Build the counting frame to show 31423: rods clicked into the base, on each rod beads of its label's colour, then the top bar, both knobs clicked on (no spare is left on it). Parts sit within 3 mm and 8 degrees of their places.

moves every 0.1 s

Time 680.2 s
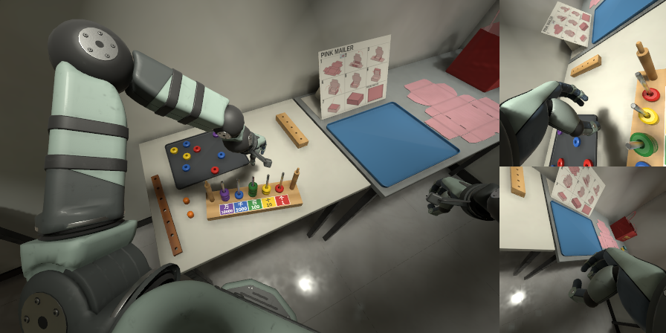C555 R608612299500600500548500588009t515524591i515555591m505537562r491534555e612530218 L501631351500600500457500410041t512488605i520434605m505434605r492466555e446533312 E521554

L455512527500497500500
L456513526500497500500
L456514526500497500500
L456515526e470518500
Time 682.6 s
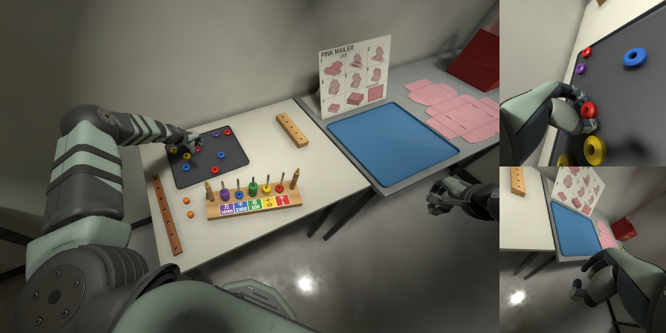C555 R608612299500600500548500588009t515524591i515555591m505537562r491534555e612530218 L439667388500600500467500406032t513483605i520438605m505439605r492466555e421568316 E521554

Lt500495500i500504500m500505500
Lt500496500i500504500m500505500
Lt499500500i500504500m500501500
L500498499t500497499i499500500m500502499
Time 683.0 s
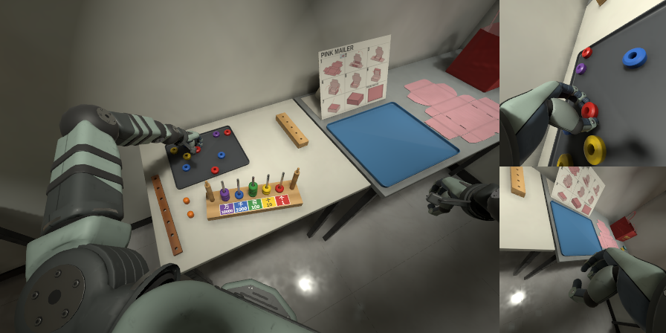C555 R608612299500600500548500588009t515524591i515555591m505537562r491534555e612530218 L439667389500600500467500406028t513482605i520441605m505442606r492466555e421568317 E521554

L503489498t500491498i499501500m500503499r500500499
L507478495t501489498m500504499r500500497
L520473487t501491498i500503499e494476494
L533473478i500504499m500505498r500500498
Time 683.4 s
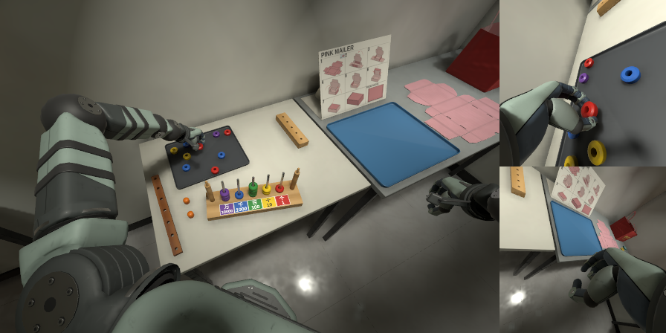C555 R608612299500600500548500588009t515524591i515555591m505537562r491534555e612530218 L446658385501600500467500406026t513479604i520440605m505441606r492466553e419561315 E521554

L541475473500502500500r500500498
L543477472r500500498
L545478472500502501500
L546478472500503501500r500500498
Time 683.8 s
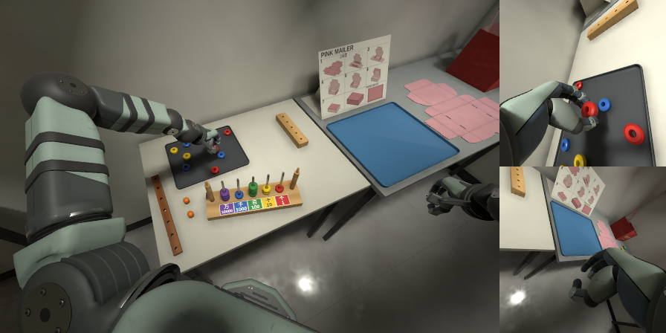C555 R608612299500600500548500588009t515524591i515555591m505537562r491534555e612530218 L464648374500600501464501407026t513480604i520441605m505442605r492466551e421550314 E521554

L546479471500503500500
L545480471500503500500
L545481471500503500500t500492499r500499498e523485502
L545482471500503500500
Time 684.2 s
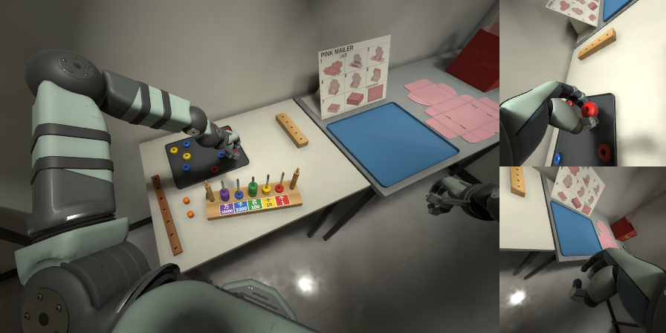C555 R608612299500600500548500588009t515524591i515555591m505537562r491534555e612530218 L484640362500600501460501408026t513480605i520441605m505442605r492465548e430542314 E521554

L545482471500503500500
L546483471499503500500
L546484471499502500500
L546484471500502500500
